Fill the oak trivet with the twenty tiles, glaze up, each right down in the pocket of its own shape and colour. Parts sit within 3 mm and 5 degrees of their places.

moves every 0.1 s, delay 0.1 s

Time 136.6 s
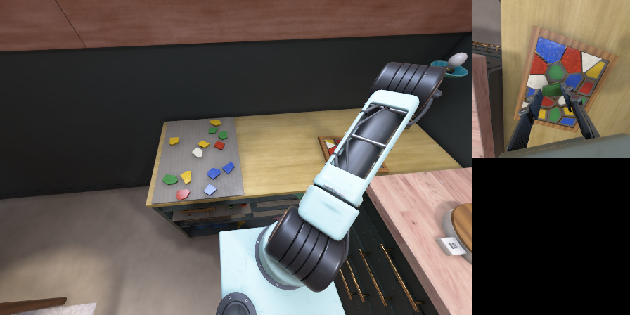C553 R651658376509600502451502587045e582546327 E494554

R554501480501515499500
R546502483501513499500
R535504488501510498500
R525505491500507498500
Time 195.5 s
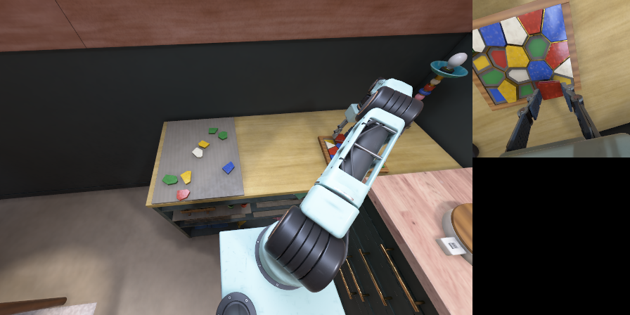C553 R640659404500600509400500501048e588564331 E494554

R508506501
R503506501
R501505500
R500502500
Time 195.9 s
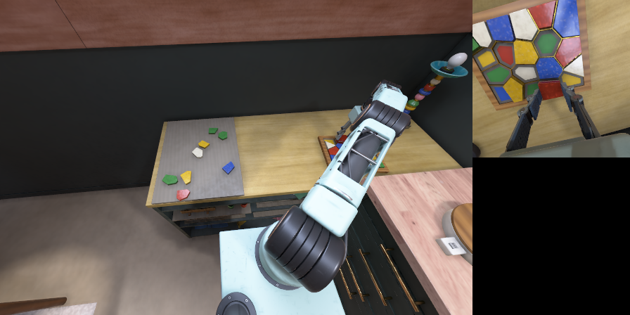C553 R644662404501600509400501500048e590572331 E494554

hold
hold
R500504500
R500508500500500501500
R500510500
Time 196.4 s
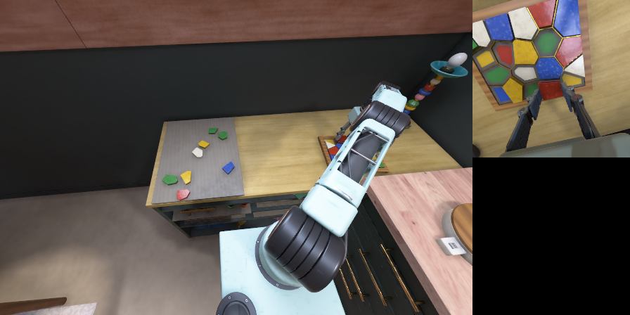C553 R644663404501600509400501500048e590572331 E494554

R501508500
R501505500
R500504500
hold
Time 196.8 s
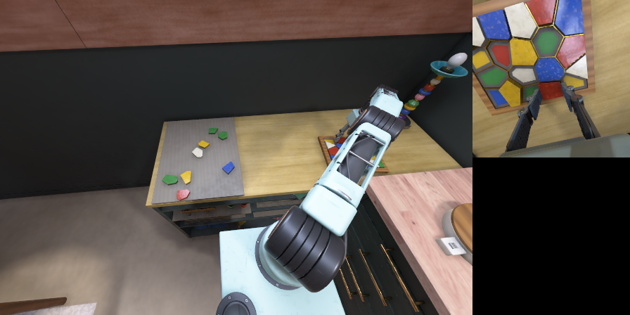C553 R644667404500600509400500500048e590576332 E494554

hold
hold
R500500500500500500510
R500500500500500500506
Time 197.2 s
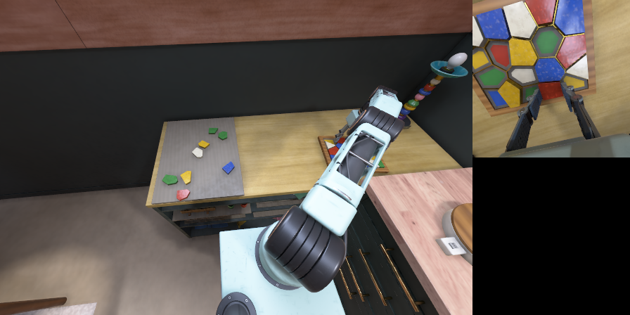C553 R644667404500600509400500500048e590576332 E494554

hold
hold
hold
hold
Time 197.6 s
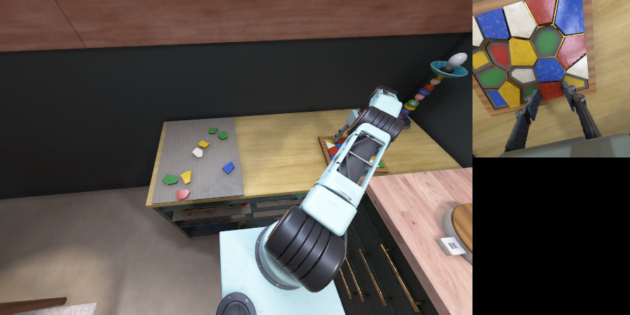C553 R644667404500600509400500500054e590576332 E494554

R500494500
R499487500
R492483501500501500500
R483483501500503500500
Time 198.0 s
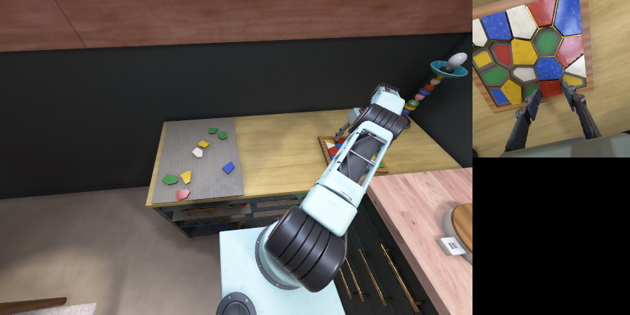C553 R644664404500600509400500501054e590574332 E494554

R470486502499505500500
R458490503499506501500
R447494504499508501500
R442497504499510501500
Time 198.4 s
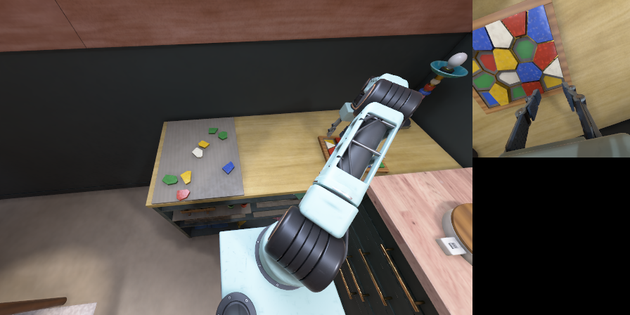C553 R629658406501600509400500509054e584558332 E494554

R440499504498510501500
R438500504498510501500
R440500504498509501500
R438500505499510502500
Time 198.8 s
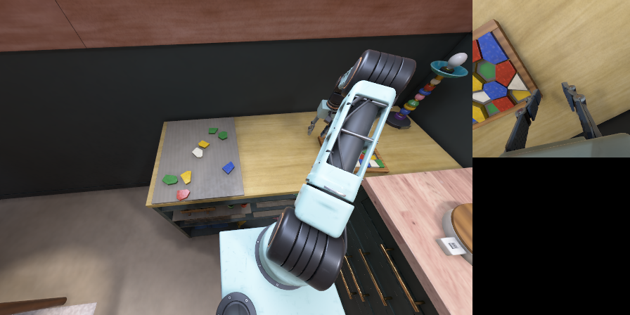C553 R603658407501600507403500524054e570544334 E494554

R439500505499510501500e470486505
R440500504498510501500
R440500504499510501500
R440501504499509501500
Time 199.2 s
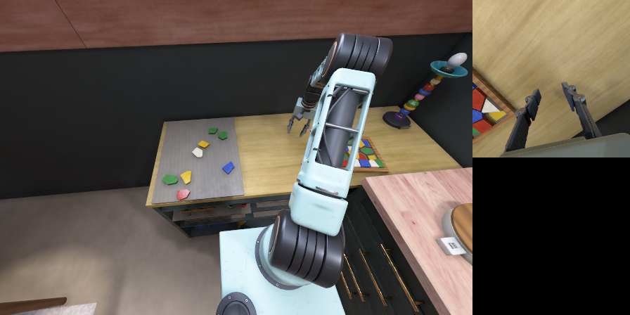C553 R576658410501600506408499538054e556537337 E494554

R438500505499509501500
R440500504498510501500
R440500504498510501500
R440500505499510501500
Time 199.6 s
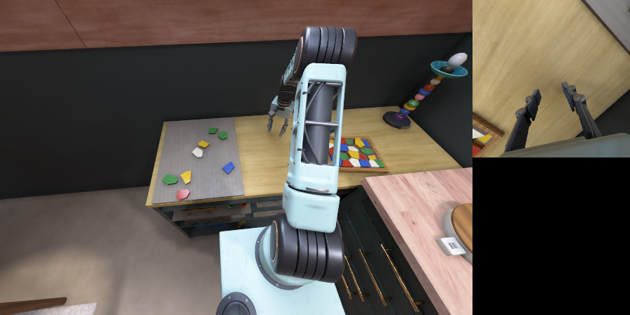C553 R550658411501600504414499552054e541535339 E494554

R439500505499510501500
R440500504499510500500
R440500504499510500500
R440500504499510501500
